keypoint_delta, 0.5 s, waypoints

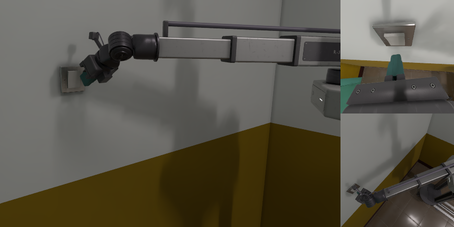R -264 115 1011, -67 58 47, 57 0 82, 0. Base. Camera 1414, 1 21 98, 100 -3 0

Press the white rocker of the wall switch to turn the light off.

R468499526496496498502496505 B500500500
